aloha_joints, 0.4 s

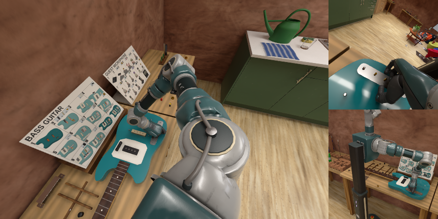R joints 73 54 -125 93 87 -78 -149, 326 -345 52, 5 -13 -99, -97 -25 -1, 23, tips 17 20 107, 17 72 108, 6 45 63, -10 43 56, -22 42 51. Torso joints 856. Base. Head -57 53. Camera 93 -68 769, 33 -51 -80, -84 -54 0
[1.275, 0.939, -2.179, 1.631, 1.515, -1.361, -2.597, 0.24, 0.017, 0.020, 0.107, 0.017, 0.072, 0.108, 0.006, 0.045, 0.063, -0.010, 0.043, 0.056, -0.022, 0.042, 0.051, 0.856, 0.000, 0.000, 0.000, -0.999, 0.921]

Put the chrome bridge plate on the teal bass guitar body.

[1.274, 0.939, -2.179, 1.631, 1.515, -1.361, -2.598, 0.31, 0.016, 0.016, 0.107, 0.016, 0.078, 0.108, 0.006, 0.044, 0.070, -0.010, 0.041, 0.062, -0.022, 0.040, 0.056, 0.856, 0.000, 0.000, 0.000, -0.997, 0.920]
